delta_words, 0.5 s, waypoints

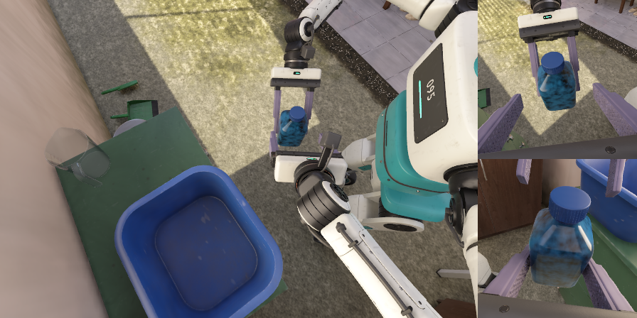R 139 634 341, -5 57 -82, -100 0 6, 70. L 136 550 272, 4 64 77, 100 0 -6, 108. Camera 767, -1 93 37, 100 1 0

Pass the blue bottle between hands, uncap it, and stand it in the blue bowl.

R right 0 tipaway 0 close 10 L right 3 down 47 away 58 tipaway 0
